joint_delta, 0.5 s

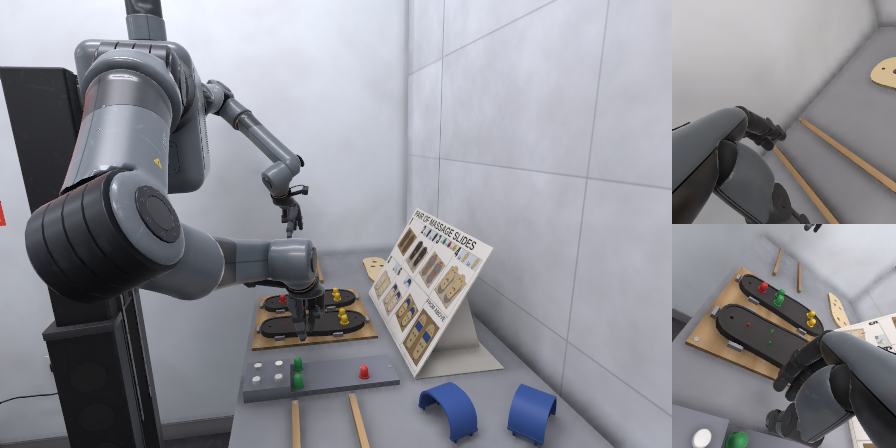R joints -3 63 -60 131 24 -34 1, 293 -101 83, 1 1 -100, 40 92 2, 20, tips 17 29 123, 25 65 124, 6 65 125, -13 40 67. L joints 60 98 -97 127 -141 72 -50, 360 404 173, 0 0 -100, -40 -92 0, 96, tips 17 12 122, 29 -106 124, 6 -107 125, -13 -40 67. Torso joints 816. Base. Camera 174 -812 479, 26 94 -23, 96 -27 -3

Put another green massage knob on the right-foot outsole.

R449540503487484565485499t500500500i500500500m500500500r500500500 L500500500501500501501500t500500500i500500500m500500500r500500500 B500500500
